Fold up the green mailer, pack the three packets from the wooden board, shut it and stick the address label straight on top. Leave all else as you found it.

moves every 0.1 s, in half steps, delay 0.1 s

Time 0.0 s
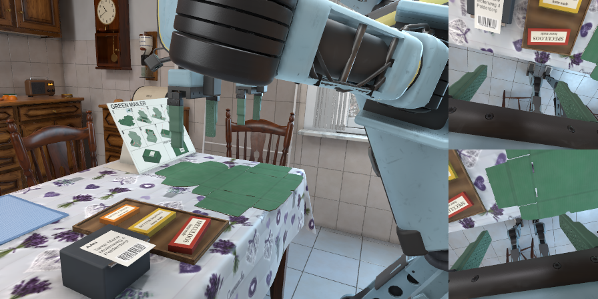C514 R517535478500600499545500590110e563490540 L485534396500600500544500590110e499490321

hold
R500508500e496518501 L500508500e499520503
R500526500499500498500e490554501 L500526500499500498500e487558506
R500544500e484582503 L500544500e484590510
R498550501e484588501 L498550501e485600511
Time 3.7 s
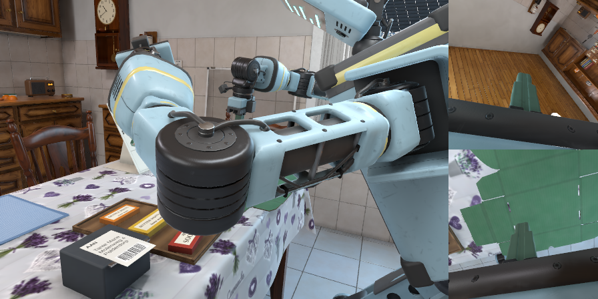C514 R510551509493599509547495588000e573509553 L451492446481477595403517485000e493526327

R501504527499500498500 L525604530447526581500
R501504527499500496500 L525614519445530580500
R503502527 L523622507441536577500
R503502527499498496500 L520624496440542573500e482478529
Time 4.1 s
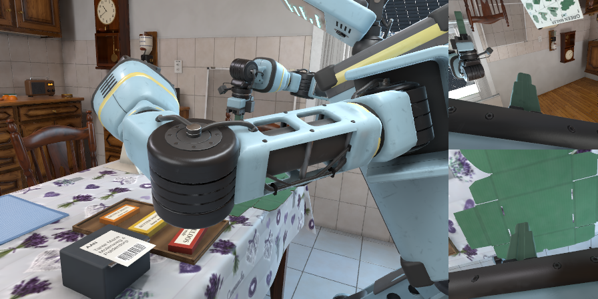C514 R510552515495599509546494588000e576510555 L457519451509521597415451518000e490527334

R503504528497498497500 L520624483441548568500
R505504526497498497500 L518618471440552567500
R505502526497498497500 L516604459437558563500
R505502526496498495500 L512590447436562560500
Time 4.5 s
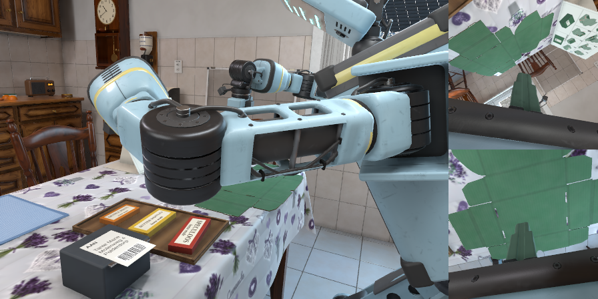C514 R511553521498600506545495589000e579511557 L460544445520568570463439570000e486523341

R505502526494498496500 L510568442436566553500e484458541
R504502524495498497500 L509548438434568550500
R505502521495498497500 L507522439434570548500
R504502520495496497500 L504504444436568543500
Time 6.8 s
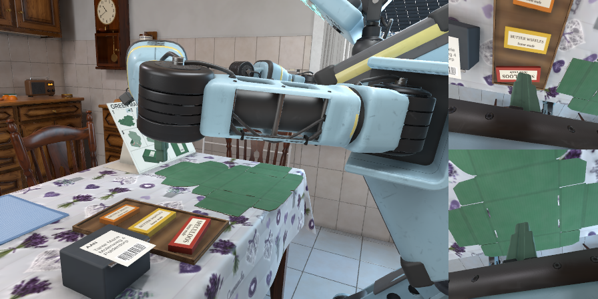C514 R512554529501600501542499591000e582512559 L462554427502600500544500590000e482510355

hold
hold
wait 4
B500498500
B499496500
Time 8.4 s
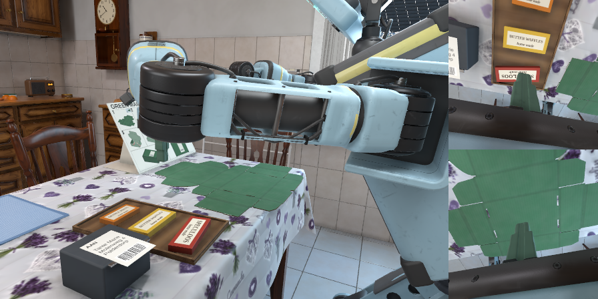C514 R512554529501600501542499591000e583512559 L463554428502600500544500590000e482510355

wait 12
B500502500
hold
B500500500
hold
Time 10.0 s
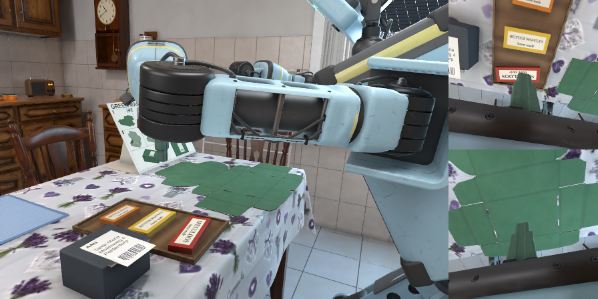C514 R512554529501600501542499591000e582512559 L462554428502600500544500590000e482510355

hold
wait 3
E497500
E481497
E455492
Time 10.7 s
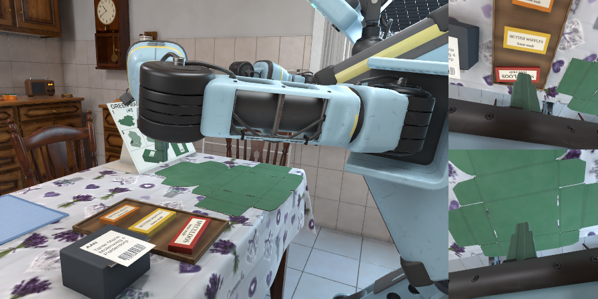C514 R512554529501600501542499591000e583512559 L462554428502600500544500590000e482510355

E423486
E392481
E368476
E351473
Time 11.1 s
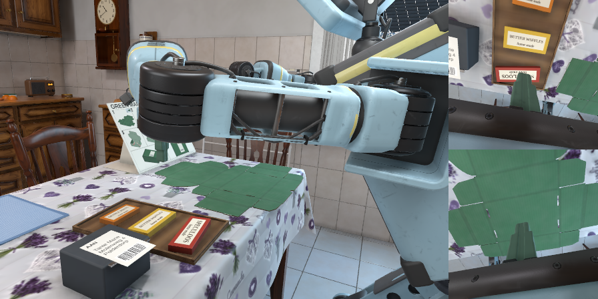C514 R512554529501600501542499591000e583512559 L462554428502600500544500590000e482510355

E345472
E348473
E362476
E384479
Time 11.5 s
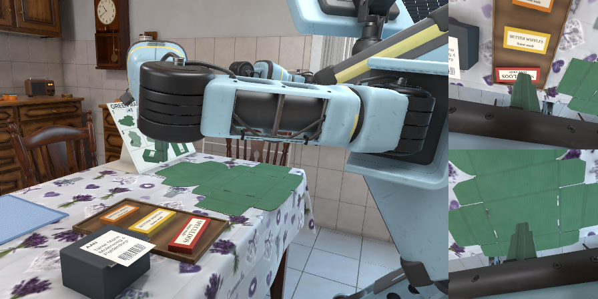C514 R512554529501600501542499591000e583512559 L462554428502600500544500590000e482510355

E413484
E447490
hold
hold
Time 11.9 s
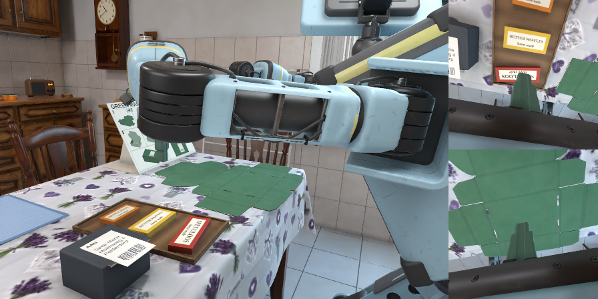C514 R512554529501600501542499591000e583512559 L462554428502600500544500590000e482510355

hold
hold
hold
hold
R526500540500532500500
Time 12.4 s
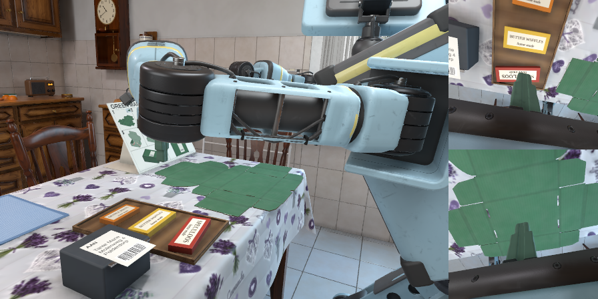C514 R512554529501600501542499591000e583512559 L462554428502600500544500590000e482510355

R552500578500564500500
R566500595500576500500
R565498591500576500500
R564498590501576502500
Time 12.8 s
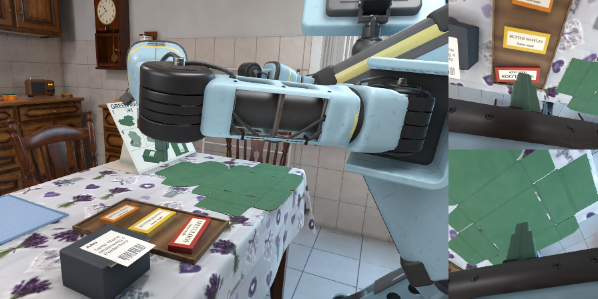C514 R524554548501600500581499558000e598513565 L462554428502600500544500590000e482510355

R567500586501576502500
R570500582502578499500e576496511
R571500577502578499500
R572498573500576500500
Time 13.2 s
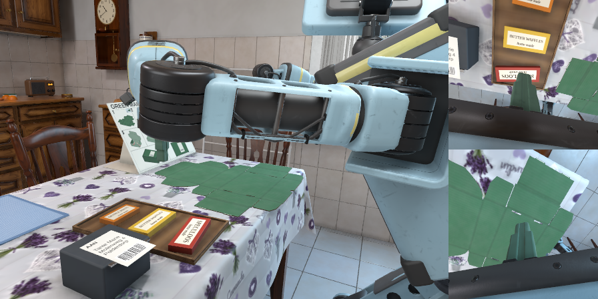C514 R539554566501600500600499504000e615513568 L463554428502600500544500590000e482510355

R574500568500576500500
R576500561500576500500
R581500555500574500500
R584500550502574499500
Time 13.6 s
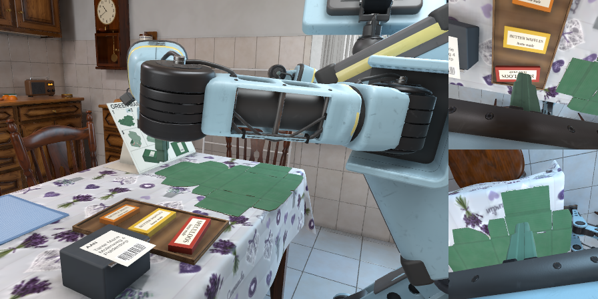C514 R555554580500600499586499449000e631514567 L463554428502600500544500590000e482510355

R586500545502576499500
R589500539500576500500
R593500531500576500500
R595500526500576500500
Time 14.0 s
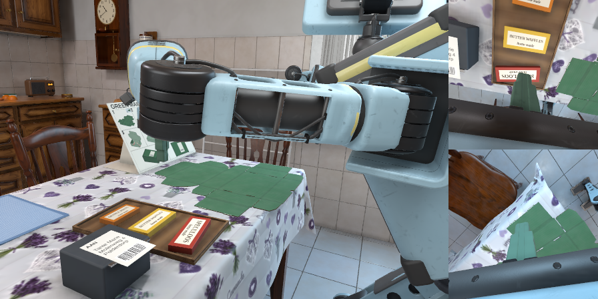C514 R575554589500600499544499410000e647514563 L463554428502600500544500590000e482510355

R596498522500574500500e573504472
R599500519502574499500e572506468
R602500514502576499500e572510462
R605498511500576500500
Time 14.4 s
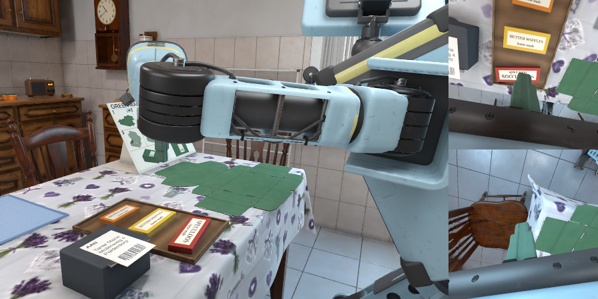C514 R596554593499600499488499401000e663515556 L463554428502600500544500590000e482510355

R607500508500576500500
R608500506500576500500
R601500504500570500500
R563498500499544498500
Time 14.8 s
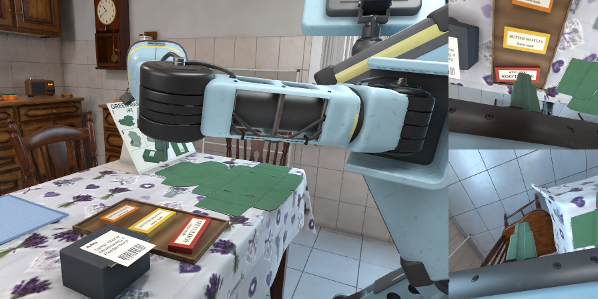C514 R616554595498600499442498419000e674516548 L462554428502600500544500590000e482510355

R523498500
hold
hold
R487500504500470500500
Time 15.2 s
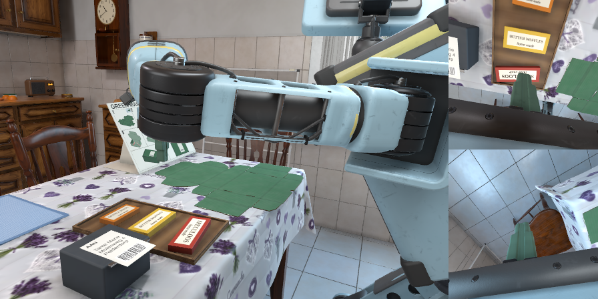C514 R622554595499600499432499427000e678515544 L463554428502600500544500590000e482510355

R475500507500442500500
R469500509500432500500
R469498509500430500500e475500522
R469498509500430500500e475506522
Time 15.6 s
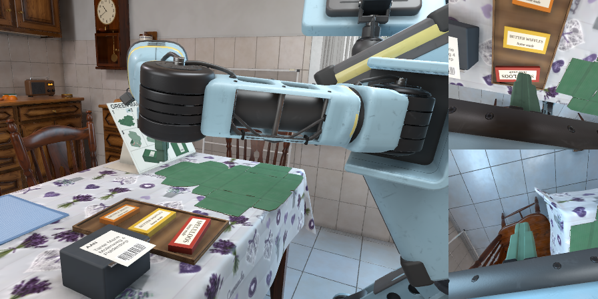C514 R616554597499600499471499404000e674515547 L462554428502600500544500590000e482510355

R473498508500434500500
R485500505500458500500
hold
hold
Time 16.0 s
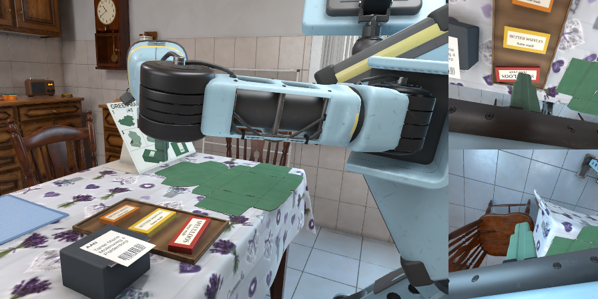C514 R612554598500600499502499400000e671515550 L463554428502600500544500590000e482510355

R500498500
R492498500500494500500
R451500502500470500500
R405500503500444500500
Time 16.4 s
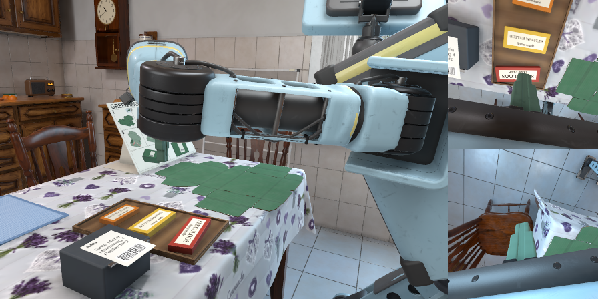C514 R608554599500600499511499401000e668515552 L463554428502600500544500590000e482510355

R382500497498430501500
R380500490498428501500
R382500476500428500500
R385500465500428500500
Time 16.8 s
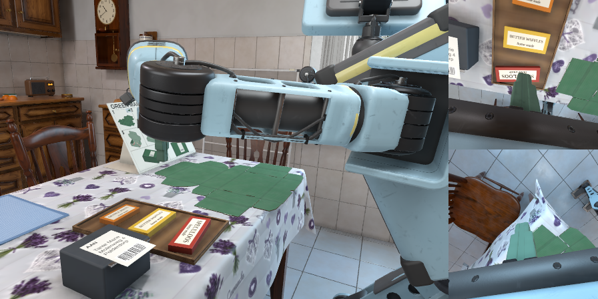C514 R583554596501600498559498420000e650515562 L463554428502600500544500590000e482510355

R389498456500428500500
R393498448500428500500
R396500439501428502500e420498517
R400500431501428502500e424494512
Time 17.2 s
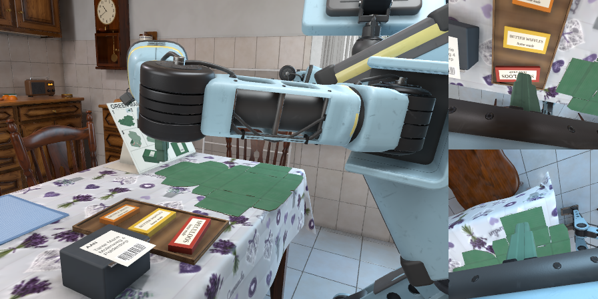C514 R559554585501600499592498462000e633515567 L463554428502600499544500590000e482510355

R407498425500428500500
R414498419498428501500
R418498414498428501500
R421498411500428500500
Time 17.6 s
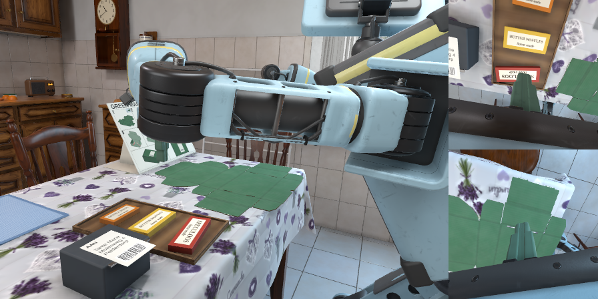C514 R540554568501600500599499515000e616515568 L462554428502600500544500590000e482510355

R425498408500428500500
R428498404498430501500e419494486
R429498402498430501500e420494482
R433498401501428502500e420496478
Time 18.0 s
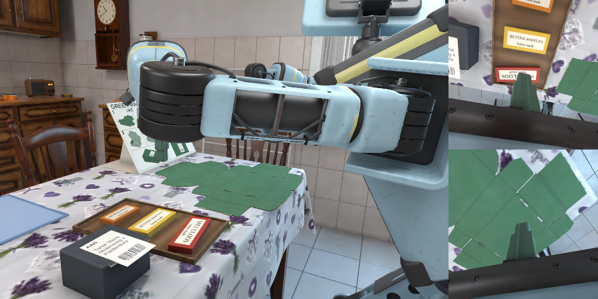C514 R526554550502600500581499558000e602514566 L462554428502600500544500590000e482510355

R438500397500428500500e416498471
R444496404498434501500e424496468
R465498439498460501500
R487502479500486500500
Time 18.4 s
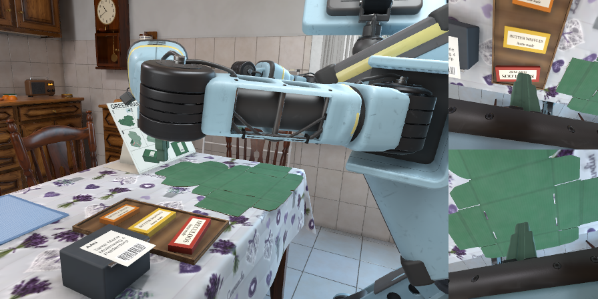C514 R513553529501600501542499591000e582513559 L462554428502600500544500590000e482510355

hold
hold
E502501
E515503
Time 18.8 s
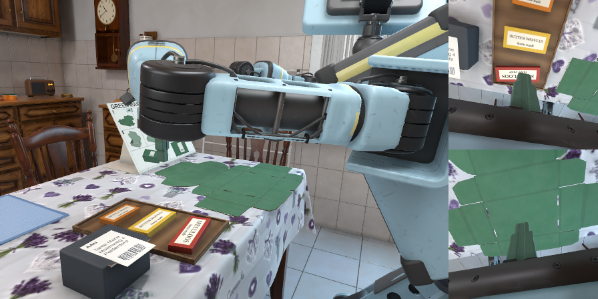C514 R512554529501600501541499591000e582513559 L463554428502600500544500590000e482510355

E539507
E571513
E602518
E628523
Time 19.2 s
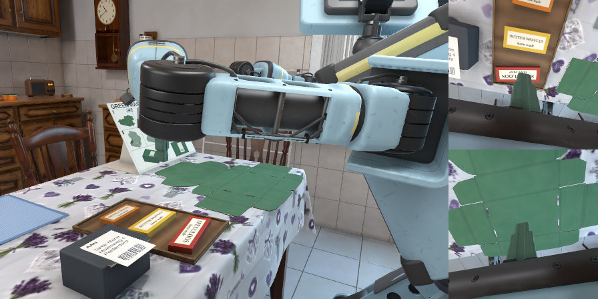C514 R512554529501600501541499591000e582513559 L463554428502600500544500590000e482510355

E646526
E655528
E653527
E642525
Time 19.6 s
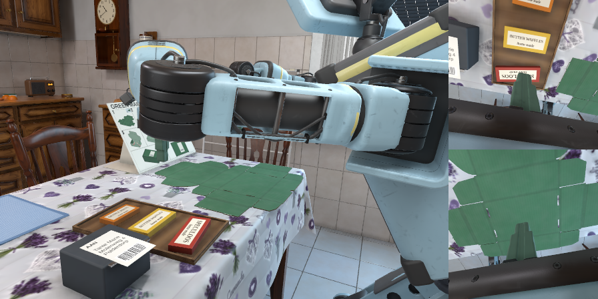C514 R512554529501600501541499591000e582513559 L463554428502600500544500590000e482510355

E621522
E593517
E559511
hold
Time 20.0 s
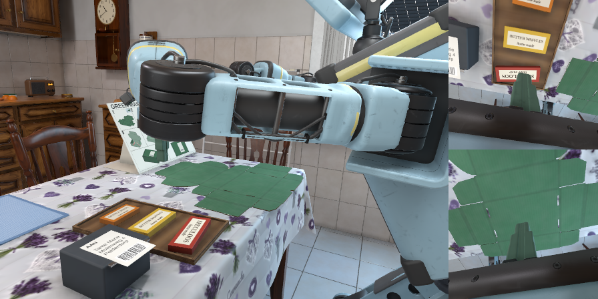C514 R512554529501600501542499591000e582513559 L463554428502600500544500590000e482510355

hold
hold
hold
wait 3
B505497500
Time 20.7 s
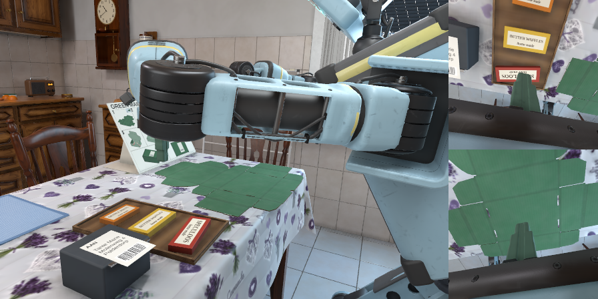C514 R512554529501600501542499591000e582513559 L463554428502600500544500590000e482510355

B514490500
B521484500
B522484500
R499502503 B515490500
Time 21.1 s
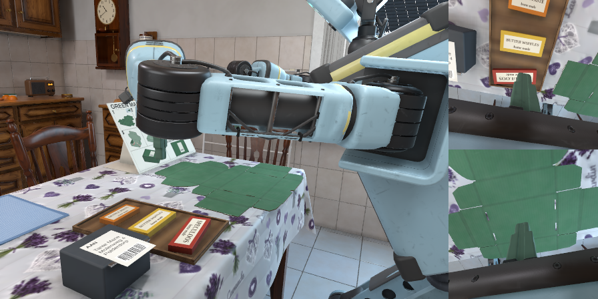C514 R509554536501600501542499591000e578513567 L459554435502600500544500590000e478510363

B505495500
B498495501
B497490502
B498483503
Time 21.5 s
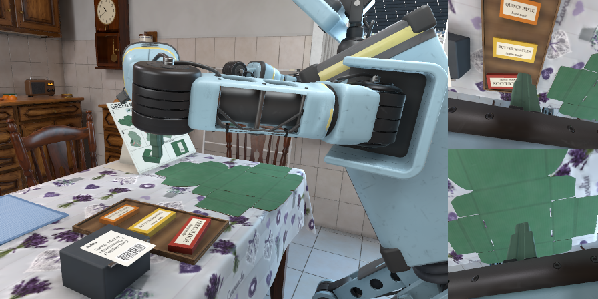C514 R508553538501600501542499591000e577513569 L458554438502600500544499590000e478510365

B498477504
B498473504
B497470505
B497467506
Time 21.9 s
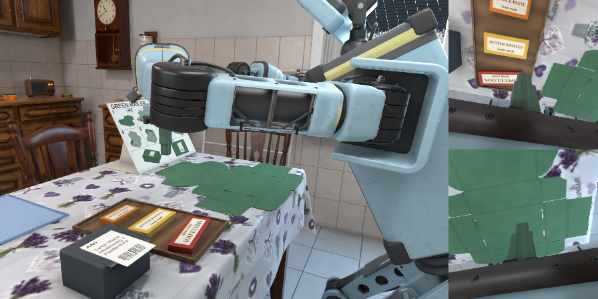C514 R512553547501600501540499591000e582513579 L464554445502600500543500590000e486510374

B497465506
B497464506
B497465506
B497466506
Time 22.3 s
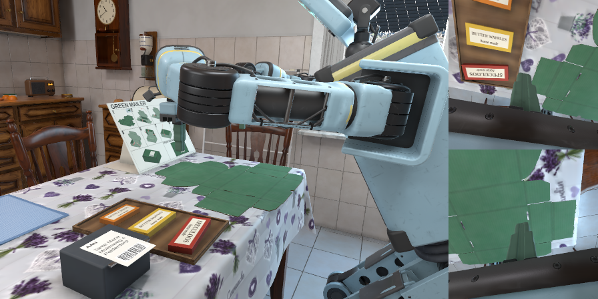C514 R518554559501600501539499592000e587513592 L471554456502600500541500591000e495510385

B497468505
B497471505
B498475504
B498480503
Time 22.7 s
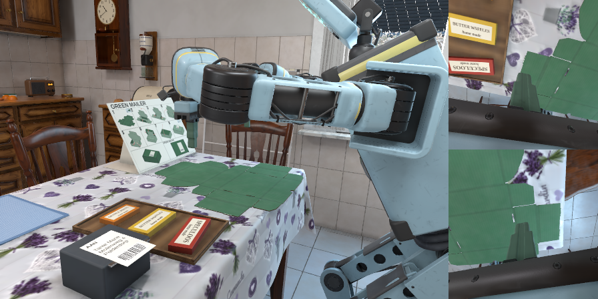C514 R523554568501600501537499593000e591513601 L478554465502600500540500592000e501510393

B498486502
B499491502
B499496501
B495495501
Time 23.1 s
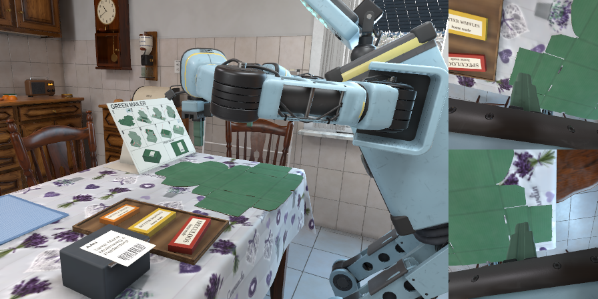C514 R525553573501600501537499593000e593513607 L481554470502600500539500592000e505510398

B486488501
B478479502
B472474503
B471473503
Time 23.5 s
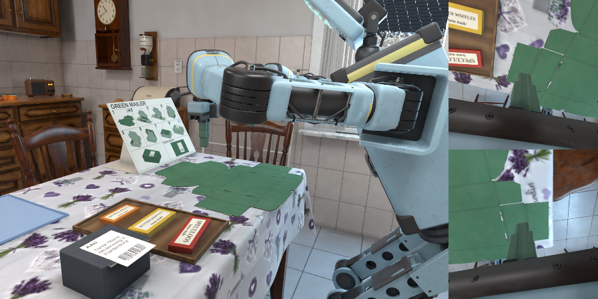C514 R531554575501600501536498593000e599513609 L487555471502600500539499592000e512510400

B476477502
B484484501
hold
hold
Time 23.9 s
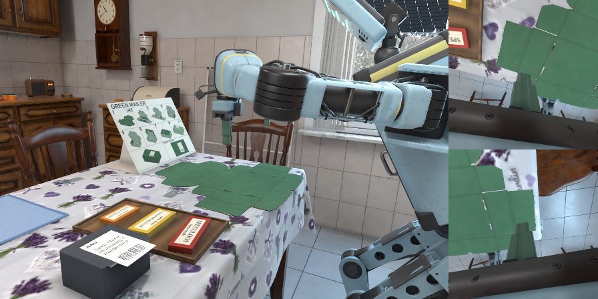C514 R545553580501600501536499593000e612513614 L502554476501600500538500592000e526510404

hold
hold
hold
hold
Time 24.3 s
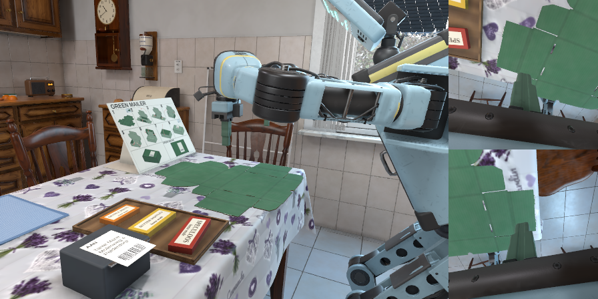C514 R544554579501600501536499593000e612513614 L501554475502600500538500592000e526510404

hold
hold
R472512475494502502500 L467522514500502500500
R444524448487504505500 L434544528501504502500
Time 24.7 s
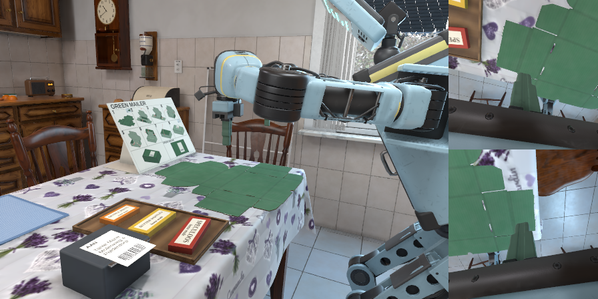C514 R544554579501600501536499593000e610514613 L500554476502600500538500592000e525511406

R431534438485504506500 L422562532501506502500
R433534439486506508500 L427568528501506502500
R438534439486506508500 L439574525501506502500
R439538441486504508500 L448578522501506502500
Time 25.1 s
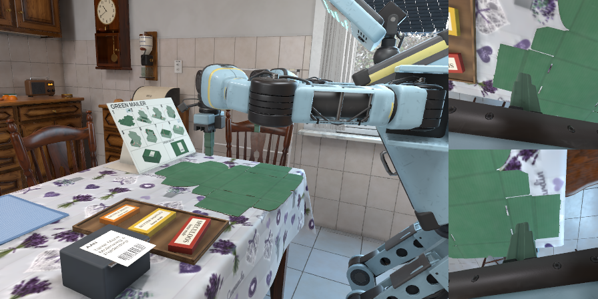C514 R530561565496599490539511591000e599519605 L485568482501600500542499591000e523517418

R438544444486504508500 L459590517501506502500
R441548447486504508500 L474590511501506502500
R444554450486506508500 L487558505
R450560454486506508500
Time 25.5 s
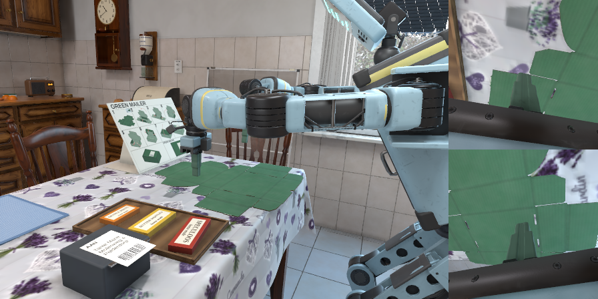C514 R516571553490597480541523588000e591526596 L478586485501600500546500589000e523525424

R463572463486504508500 L500500500
R475574476486504508500
R488548488
R496516495496502502500
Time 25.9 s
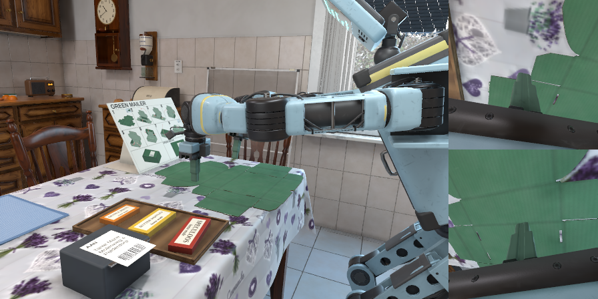C514 R509586546485594470543533584000e590535591 L477587485501600500546500589000e523525424

hold
hold
hold
hold
hold
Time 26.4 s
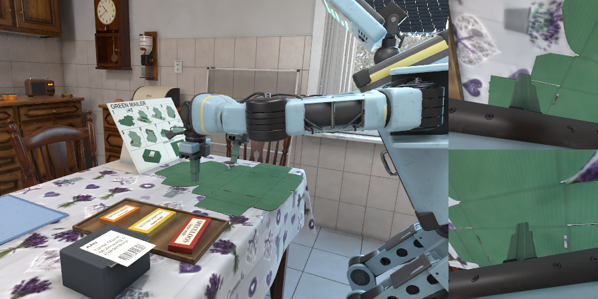C514 R509586546484594470543534583000e590535591 L477587485500600500546500589000e523525424

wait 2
R505538502 L505522496
R509570505 L510544494
R506566504 L510556494
R501538502 L506552498
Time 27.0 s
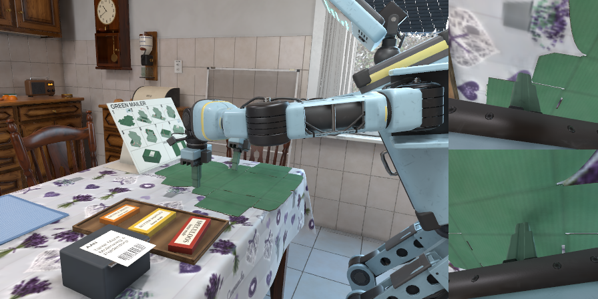C514 R510597547485594470544534583000e591540591 L479594484500600500546500589000e524528423

R500518500 L503544497499500503500
R502512499 L500532500
L498518501
R502512499500498500500
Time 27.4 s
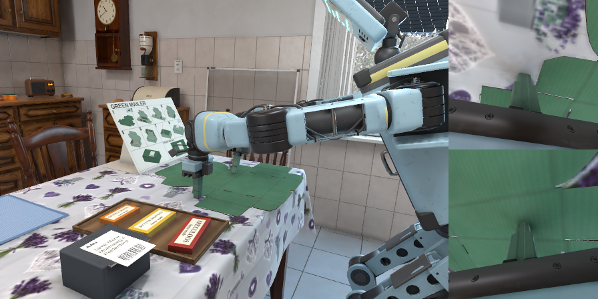C514 R510598547484594470543534583000e591541591 L480601484499600500546501589000e524532423

L498508501
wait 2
R502514499 L500504506
R502516499 L505500511
L507500517502500499500
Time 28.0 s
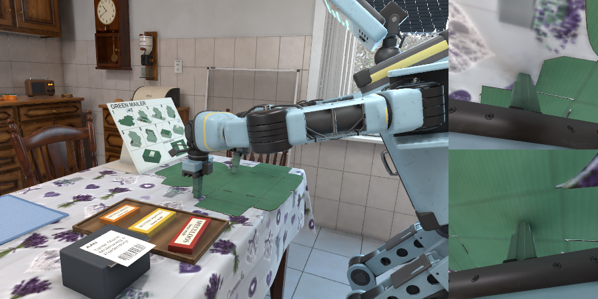C514 R510598547483594469543535584000e591541591 L480601484499600499546501589000e524532423

L506498515
L503496507
L499492503502500499500
L500482504514500492500
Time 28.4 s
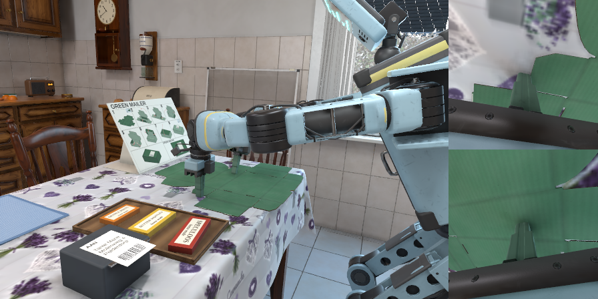C514 R510598547483594469543535584000e592541591 L481600486500600500546500589000e524531424

L503470507526500485500
L505468511532500484500
L505472513532500484500
L508474518532500482500
